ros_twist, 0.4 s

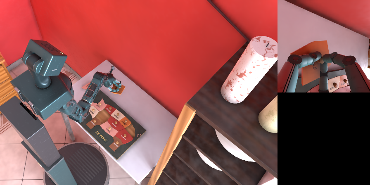R 535 58 102, 44 -47 -77, -37 -87 32, 8, tips 0 -15 152, 5 3 147, -14 8 152. Base. Camera -202 -645 1736, 42 30 -86, 68 -73 8

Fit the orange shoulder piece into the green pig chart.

twist: {linear: {x: -0.116, y: -0.068, z: -0.017}, angular: {x: 0.00, y: 0.00, z: 0.73}}
gripper: {position: 0.000}
thumb: {thumb_x: 0.000, thumb_y: 0.000, thumb_z: 0.000}
index: {index_x: 0.000, index_y: 0.000, index_z: 0.000}
middle: {middle_x: 0.000, middle_y: -0.002, middle_z: -0.002}
cmd_vel: {linear: {x: 0.000, y: 0.000}, angular: {z: 0.000}}
